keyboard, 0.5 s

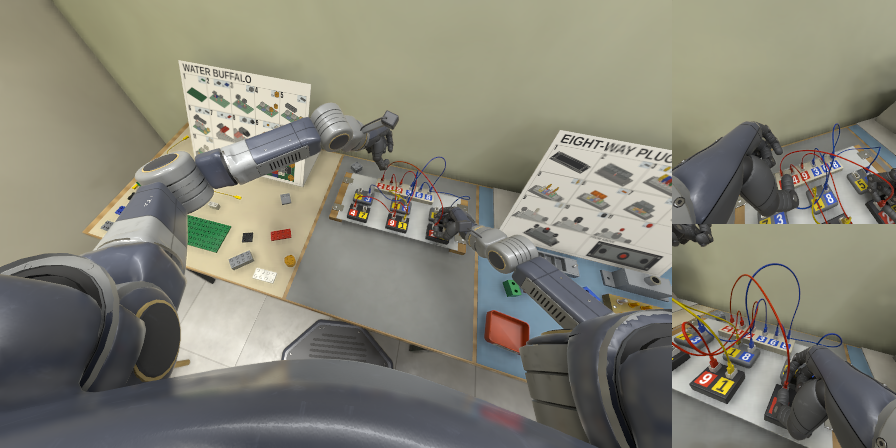R 296 622 344, -45 87 22, 30 -9 95, 0, tips 19 36 104, 20 57 108, 6 45 62, -10 43 56, -22 42 51. L 144 463 465, 52 85 -11, -30 6 -95, 18, tips 17 -24 106, 17 -70 107, 6 -43 74, -10 -40 66, -21 -39 60. Base. Camera 669, 0 87 49, 100 0 0

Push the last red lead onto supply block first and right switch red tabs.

R> d4 r28 s2 k1 e1 j1 z3 index 0 2 1
